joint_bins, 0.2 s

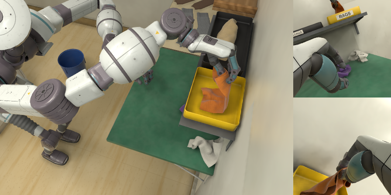R joints 147 6 -86 55 42 -75 60, 1044 43 1282, 50 -18 -85, 84 -15 53, 0, tips 17 48 154, 30 62 155, 5 64 156. L joints 98 74 -68 139 16 -49 84, 686 183 938, 53 -32 -78, -81 8 -58, 30, tips 21 -33 153, 30 -83 155, 6 -83 155. Torso joints 285. Base. Camera 962 -535 1918, -19 53 -83, 95 32 -1

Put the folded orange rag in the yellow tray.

125 126 128 122 126 133 127 0 128 128 128 128 128 128 128 128 128 128 128 128 128 128 128 128 65 128 128 128 128 128 128 128 128 128 128 128 128 128
